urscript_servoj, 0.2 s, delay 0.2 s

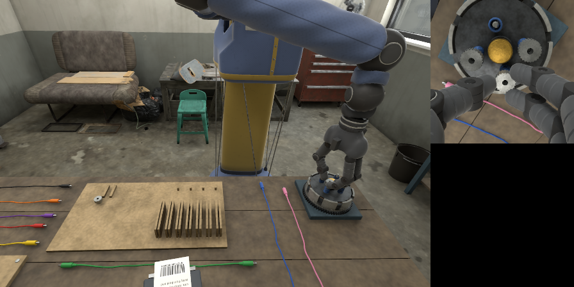R joints 98 5 -108 92 -72 6 146, 730 148 119, 1 0 -100, 86 50 1, 11, tips 0 -18 176, 15 17 178, -15 14 177. Torso joints 733. Base. Camera 1228 -190 579, -82 -1 -57, -2 100 1
servoj([1.7070, 0.0907, -1.8882, 1.5973, -1.2648, 0.1131, 2.5462])
rq_move(236)
set_thumb([0.000, -0.018, 0.176])
set_index([0.015, 0.017, 0.178])
set_middle([-0.015, 0.014, 0.177])
set_torso([0.733])
set_base([0.000, 0.000, 0.0000])

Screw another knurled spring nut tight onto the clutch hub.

servoj([1.7898, 0.0692, -1.9811, 1.6158, -1.1700, 0.1874, 2.1489])
rq_move(223)
set_thumb([0.000, -0.020, 0.176])
set_index([0.015, 0.021, 0.178])
set_middle([-0.015, 0.020, 0.177])
set_base([0.000, 0.000, 0.0002])
